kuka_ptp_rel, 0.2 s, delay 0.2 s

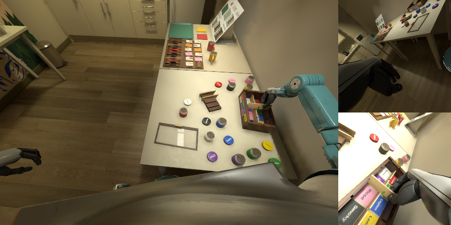R joints 14 53 5 77 43 -71 9, 433 -590 88, -24 2 -97, 90 -38 -23, 0, tips 15 40 124, 24 54 125, 6 54 125. L joints -46 54 46 110 96 -63 -56, 285 480 141, 0 0 -100, -76 64 0, 12, tips 15 -33 124, 24 -60 125, 6 -61 125. Torso joints 328. Base. Head -9 57. Camera 130 -11 620, 53 -8 -84, -16 -99 0

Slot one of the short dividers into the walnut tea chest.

R: PTP_REL {A1 -0.26, A2 -0.29, A3 0.87, A4 -1.46, A5 1.79, A6 0.97, A7 -1.60}
L: PTP_REL {A1 -0.03, A2 -0.04, A3 0.05, A4 0.04, A5 0.00, A6 -0.02, A7 -0.01}
